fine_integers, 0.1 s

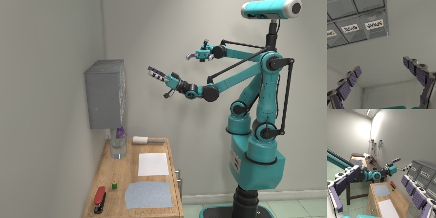R 343 -108 1401, 38 92 -7, 92 -38 -2, 116. L 638 86 1377, 88 0 47, 0 100 -1, 116. Camera 652 1391 1620, -7 -94 -33, -100 7 0
34340,-10821,140128,-15593,-10242,-14386,11600,63762,8574,137671,-59,10826,-34,11599

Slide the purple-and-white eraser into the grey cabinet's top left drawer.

done
